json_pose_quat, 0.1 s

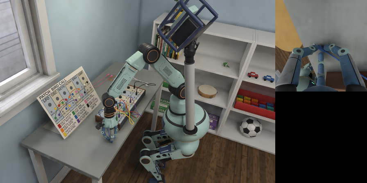R 357 329 762, -11 24 -96, 41 -87 -27, 18, tips 0 -17 147, 15 8 147, -15 8 147. Base. Camera 155 1247 1787, 6 -81 -58, -99 -12 7
{"arm": {"position": [0.357, 0.329, 0.762], "rotation": [0.131, -0.967, -0.218, 0.030], "gripper": 0.018, "thumb": [0.000, -0.017, 0.147], "index": [0.015, 0.008, 0.147], "middle": [-0.015, 0.008, 0.147]}, "base": [0.000, 0.000, 0.000]}

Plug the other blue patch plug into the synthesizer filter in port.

{"arm": {"position": [0.357, 0.329, 0.757], "rotation": [0.132, -0.967, -0.218, 0.026]}}
